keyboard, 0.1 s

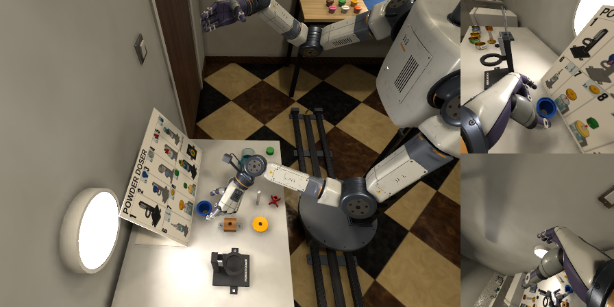R -28 391 779, -5 -10 -99, -100 0 5, 96, tips 15 -12 123, 21 106 124, 4 106 125, -13 107 122, -28 104 102. L -87 850 386, -67 74 11, 15 0 99, 54, tips 15 0 124, 15 -93 125, 6 -43 75, -10 -40 66, -22 -39 60. Camera 1734, -2 81 58, 100 2 0

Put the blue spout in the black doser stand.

L> a4 f6 w2 x1
